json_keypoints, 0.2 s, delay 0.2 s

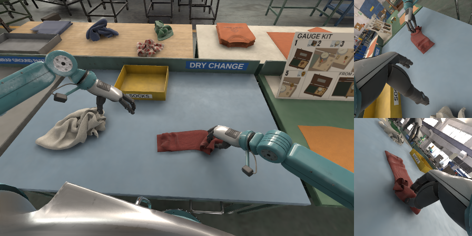R 428 -50 873, 13 22 -97, 47 84 26, 14, tips 15 30 125, 21 60 126, 4 59 126. L 414 340 961, -3 8 -100, -38 92 8, 96, tips 15 12 123, 21 -106 124, 4 -106 125. Base. Head 15 53. Camera 126 20 1395, 58 16 -80, 26 -97 0
{"right": {"points": [411.9, -76.3, 989.4, 419.5, -63.8, 869.1, 435.5, -35.2, 877.9], "thumb": [15.5, 30.2, 124.6], "index": [21.3, 59.7, 125.9], "middle": [3.9, 58.7, 125.6]}, "left": {"points": [417.6, 330.9, 1080.5, 391.6, 393.5, 965.8, 435.5, 286.6, 956.1], "thumb": [14.7, 11.7, 122.6], "index": [21.4, -106.2, 124.0], "middle": [4.1, -106.0, 125.1]}, "base": [0.0, 0.0, 0.000], "head": [0.265, 0.922]}

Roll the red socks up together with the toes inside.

{"right": {"points": [418.0, -66.5, 997.8, 425.3, -52.6, 878.4, 433.3, -34.8, 882.7], "thumb": [15.5, 38.1, 124.9], "index": [21.4, 49.4, 125.4], "middle": [3.9, 50.3, 125.9]}, "left": {"points": [417.8, 330.7, 1080.5, 391.8, 393.3, 965.7, 435.7, 286.4, 956.1], "thumb": [14.8, 11.9, 122.5], "index": [21.3, -106.3, 124.3], "middle": [4.2, -106.1, 125.0]}, "base": [-0.1, 0.2, 0.000], "head": [0.263, 0.923]}
